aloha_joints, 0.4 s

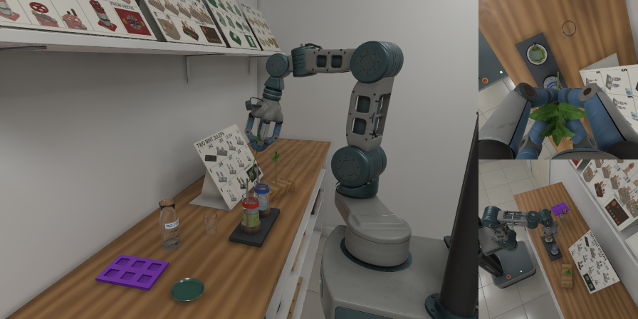R joints 73 -44 -12 110 -25 68 67, 419 -243 298, 24 5 -97, 33 -94 3, 0, tips 0 -10 157, 10 0 156, 0 8 157, -10 0 157. Torso joints 582. Base. Camera 148 696 564, 32 -90 -31, -94 -33 -2
[1.270, -0.775, -0.205, 1.928, -0.443, 1.192, 1.167, 0.00, 0.000, -0.010, 0.157, 0.010, 0.000, 0.156, 0.000, 0.008, 0.157, -0.010, 0.000, 0.157, 0.582, 0.000, 0.000, 0.000]

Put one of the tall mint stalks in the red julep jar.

[1.036, -0.863, -0.202, 1.908, 0.039, 1.392, 0.932, 0.00, -0.001, -0.003, 0.154, 0.005, -0.001, 0.154, -0.002, -0.003, 0.151, -0.004, -0.001, 0.155, 0.582, 0.000, 0.000, 0.000]
